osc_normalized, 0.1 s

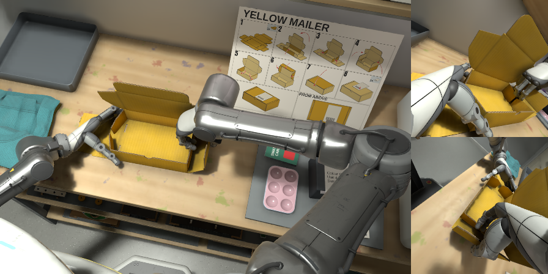R 512 -113 70, 1 -34 -94, -2 94 -34, 40, tips 14 21 134, 26 76 135, 7 80 135, -11 43 71. L 493 106 38, 1 -93 -38, -100 -1 0, 104, tips 8 15 131, 29 -158 100, 5 -144 126, -19 -156 105. Base. Camera 101 -188 969, 43 7 -90, 20 -98 2

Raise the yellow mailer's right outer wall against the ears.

[0.003, 0.010, 0.010, 0.020, 0.002, -0.005, 0.04, 0.000, -0.010, 0.005, 0.000, 0.008, 0.000, -0.007, 0.000, 0.000, 0.000, 0.000, 0.000, 0.000, 0.000, 0.000, 0.000, 0.000, 0.000, -1.00, 0.000, 0.000, 0.000, 0.000, 0.000, 0.000, 0.000, 0.000, 0.000, 0.000, 0.000, 0.000, 0.000, 0.000, 0.000]
